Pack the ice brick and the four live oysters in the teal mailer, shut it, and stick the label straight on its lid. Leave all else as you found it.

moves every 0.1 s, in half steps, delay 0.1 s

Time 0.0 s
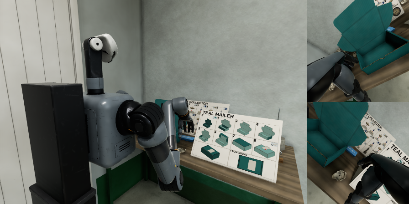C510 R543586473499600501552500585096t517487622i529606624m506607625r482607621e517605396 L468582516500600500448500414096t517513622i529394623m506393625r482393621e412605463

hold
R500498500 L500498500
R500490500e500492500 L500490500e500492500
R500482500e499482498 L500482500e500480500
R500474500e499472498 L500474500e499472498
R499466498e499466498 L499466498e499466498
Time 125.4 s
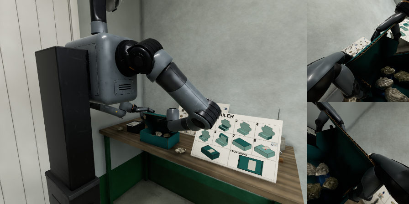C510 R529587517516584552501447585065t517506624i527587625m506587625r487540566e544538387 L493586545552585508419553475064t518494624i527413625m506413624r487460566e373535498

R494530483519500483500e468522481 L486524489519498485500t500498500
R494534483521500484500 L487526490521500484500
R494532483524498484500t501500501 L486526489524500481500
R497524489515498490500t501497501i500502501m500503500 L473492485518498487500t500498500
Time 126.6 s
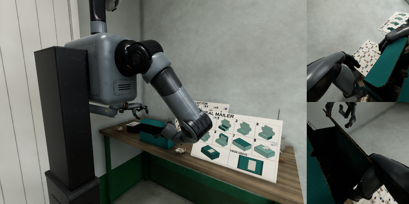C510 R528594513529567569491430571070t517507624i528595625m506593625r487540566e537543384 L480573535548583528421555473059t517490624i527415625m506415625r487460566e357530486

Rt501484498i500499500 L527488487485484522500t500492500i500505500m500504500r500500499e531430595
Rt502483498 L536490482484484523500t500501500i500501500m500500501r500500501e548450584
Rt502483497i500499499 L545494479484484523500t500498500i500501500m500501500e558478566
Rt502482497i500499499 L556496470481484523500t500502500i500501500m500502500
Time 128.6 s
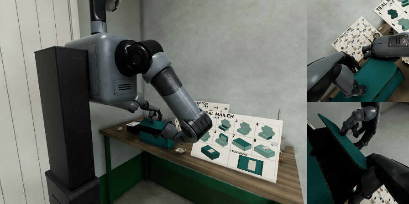C510 R528594513529566569491430571072t517503621i528592625m506593625r487540566e537543384 L504581518517598514423522440047t517485623i526421625m506421624r487460566e388529512

L497520500522500471500e472528460
L499522501522500471500e478526462
Rt503485499 L500526506520500473500e485526464
L505528510521500475500e494524469
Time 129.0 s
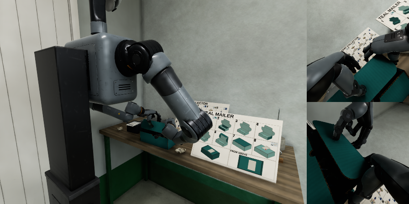C510 R528594513529566569491430571073t517503621i528593625m506593625r487540566e537543384 L503584517537588530431547445047t517485623i526421625m506421624r487460566e382535504

L507534513515500481500e506520479
Rt503486498 L509540514510500487500
L507538513501500496500
L504532507494500506500
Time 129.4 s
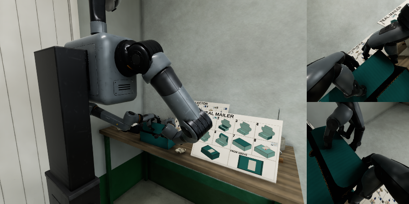C510 R528593513529566569491430571073t517503622i528593625m506593625r487540566e537543384 L504590519548578539438562452048t517486623i526421625m506421624r487460566e382540499

L504522507488500516500t500498500
L505514510481500523500t499500500i500498500m500497500r500499502
R503498491 L496512510481500523500t499501500i500496500m500494500
R501476482 L486512509485500519500t499500500i500497500m500496500
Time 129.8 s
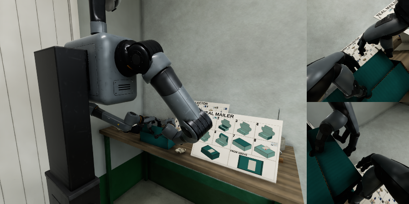C510 R528593513529566569491430571073t517503622i528593625m506593625r487540566e537543384 L504595519540586532432551447052t517489624i527419624m506420624r487460566e384540499

R492454471499500501500t501493499 L483508509486500520500t499503500i500495500m500493500
R482442461t498507503 L482508505482500525500i500497500r500500499
R485462469t497510503 L487512499477498530500t500503500e521472542
R494486489t498509503 L493516499473498535500e535470547
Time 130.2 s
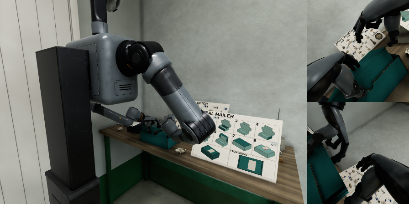C510 R526585507529567568491431572084t519492621i528593625m506593625r487540566e536542374 L501597520526594520426533442063t516491624i527412624m506411624r487459567e384536504

Rt499504501 L500518500473500535500i500502501m500503500e539474540
L503518500477500530500m500504500e541478533
L501512499485500519500i500502500m500505500e529486519
L500504497493500507500m500505500
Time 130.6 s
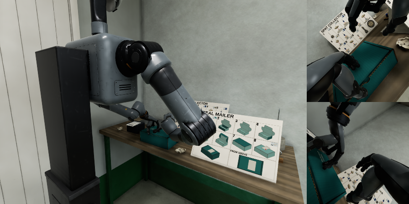C510 R526583505529567568491431572076t517500624i528593625m506593625r487540566e535542372 L500601519502600502422503438065t516493624i527412625m506410624r487459566e392530513

Li500502500
Li500502500m500505501
R503498500 L497502500
R522474471499502510500 L490472507501500496500
